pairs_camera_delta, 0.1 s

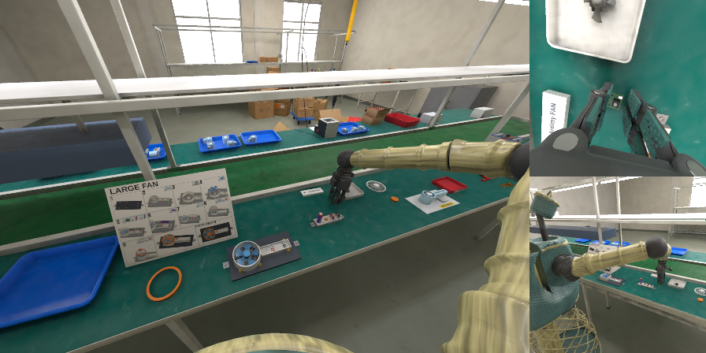R 367 113 915, 0 81 58, 23 57 -79, 28. Head -10 36. Camera 658, 0 -81 -58

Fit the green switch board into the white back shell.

position x=+0 y=+7 z=+5 rotation rx=+0.1 ry=+0.0 rz=+0.0 | head pan=+0.1 tilt=+0.0
